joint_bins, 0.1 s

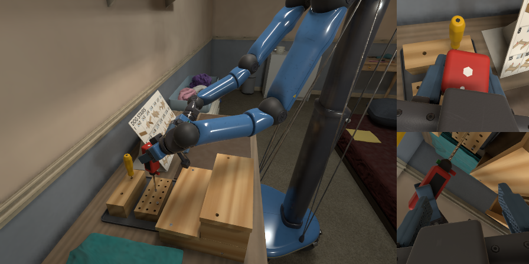R joints -38 38 32 68 -37 45, 541 311 206, 18 86 -48, -71 -22 -67, 94. L joints 36 17 78 44 -68 -64, 613 429 229, 72 -26 -64, -35 -94 0, 46. Torso joints 834. Base. Camera 324 963 681, 16 -84 -52, -98 -19 0

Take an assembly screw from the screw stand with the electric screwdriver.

128 128 128 128 128 128 255 128 128 128 128 128 128 98 128 128 128 128
